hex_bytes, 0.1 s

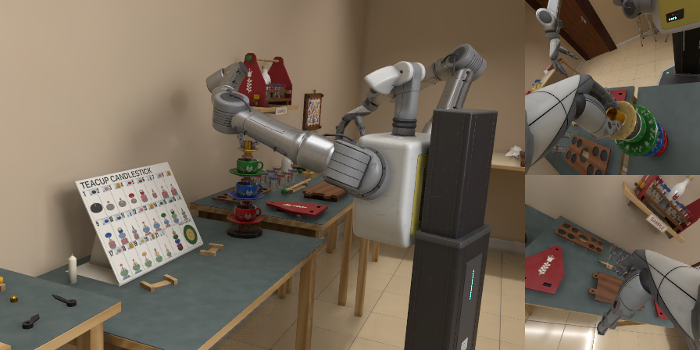R 365 239 2115, 0 100 0, -76 0 65, 104, tips 9 -10 133, 25 112 135, 7 113 135, -11 113 131. L -39 241 1862, -1 100 0, -98 -1 -22, 19, tips 15 -32 134, 26 -68 136, 7 -67 135, -11 -47 60. Base. Camera 570, 1 19 98, 100 -5 0

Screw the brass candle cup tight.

80080080080080080000080080080080080080080080080080080080080080080080880381CF56800800800800800800800800800800800800800800800
